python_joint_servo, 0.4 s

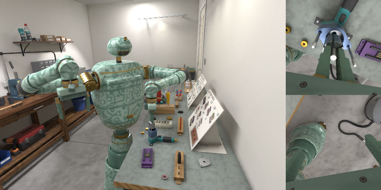R joints 152 85 -121 120 162 -141 91, 329 -413 325, 0 0 -100, 0 -100 0, 110. L joints 96 19 -98 117 117 -98 0, 351 28 146, 0 -2 -100, 80 -60 1, 11. Torso joints 373. Base. Camera 1080 -610 613, -75 59 -29, 63 78 -4
right.servo_j([2.656, 1.480, -2.117, 2.086, 2.828, -2.462, 1.591])
right.gripper.move(0.110)
left.servo_j([1.682, 0.338, -1.718, 2.036, 2.038, -1.707, 0.005])
left.gripper.move(0.011)
torso.move(0.373)
base.move(0.000, 0.000, 0.000)

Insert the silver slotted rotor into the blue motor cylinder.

right.servo_j([2.655, 1.480, -2.117, 2.087, 2.827, -2.461, 1.591])
left.servo_j([1.669, 0.337, -1.725, 2.028, 2.021, -1.706, -0.005])
left.gripper.move(0.000)
